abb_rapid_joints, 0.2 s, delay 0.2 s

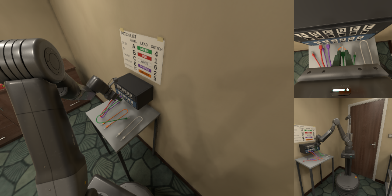R joints 54 41 90 -44 40 -88, 275 -552 173, -21 -48 -85, -92 40 0, 12. Torso joints 520. Base. Head -67 42. Camera -137 -80 718, 29 -69 -67, -92 -38 0
MoveAbsJ [54.3,41.2,90.3,-44.4,40.1,-88.0], vmax, fine, tool0;
g_MoveTo 12.2;
Set_torso [519.7];
Set_base [0.0,0.0,0.0];
Set_head [-67.4,41.9];

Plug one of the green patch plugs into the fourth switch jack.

MoveAbsJ [55.4,46.1,91.8,-56.6,38.0,-72.7], vmax, fine, tool0;
g_MoveTo 0.1;
Set_base [-0.1,0.0,0.0];
